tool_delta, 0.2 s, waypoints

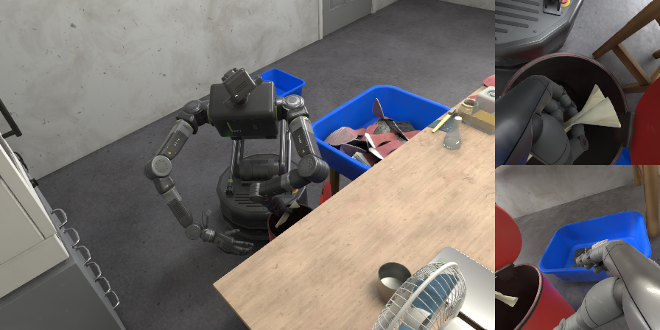R -195 1361 1112, 71 53 46, 54 0 -84, 93, tips 15 -7 125, 21 100 126, 4 101 125, -13 102 122, -27 100 105. L 27 1390 1255, 71 58 -40, 6 -62 -78, 0, tips 18 -40 105, 19 -55 107, 6 -45 62, -10 -44 55, -22 -42 50. Camera 1793, -8 64 76, 99 13 0

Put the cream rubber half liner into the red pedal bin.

R500500500500500500501t500501500i500502500m500500500r500499500l500502500 L500500500500500500501t501503500i500499499m500500500r500500500l500500500
